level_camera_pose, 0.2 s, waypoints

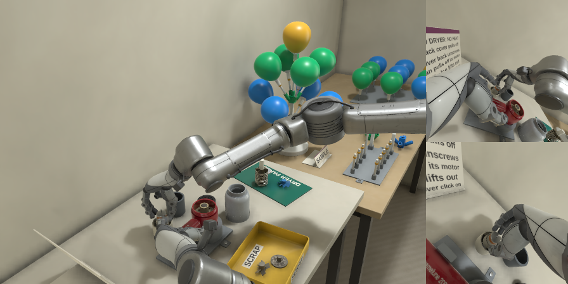R -171 667 850, 0 100 0, -93 0 37, 36, tips 14 25 134, 26 76 136, 7 77 135, -11 44 69. L -86 584 705, 27 34 90, 96 0 -29, 54, tips 11 -3 134, 16 -99 135, 7 -47 80, -11 -44 71. Base. Camera 735, -2 46 89, 100 4 0
R457667462500600500407500537036t500500500i500500500m500500500r500500500 L479646426527534590596500471054t500500500i500500500m500500500r500500500 B500500500

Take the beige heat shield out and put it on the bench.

R457659462500600500407500537036r500500501 L478646426527534590596500471054i499500500
